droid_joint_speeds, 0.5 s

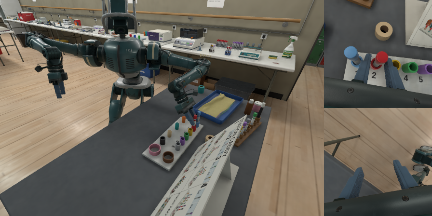R joints 127 57 -117 117 -79 80 -54, 427 -243 913, 18 0 -98, -92 -35 -17, 60. L joints 60 79 -69 117 41 -88 95, 446 478 810, 36 54 -76, 82 -57 -1, 27. Torso joints 256. Base. Camera 1140 371 1333, -83 -8 -55, -10 99 1

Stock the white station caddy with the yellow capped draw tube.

[0.00, 0.00, 0.00, 0.00, 0.00, 0.00, 0.00, 0.45, 0.06, 0.01, 0.06, 0.11, 0.07, -0.14, 0.00, 0.75, 0.000, 0.000, 0.000, 0.000]
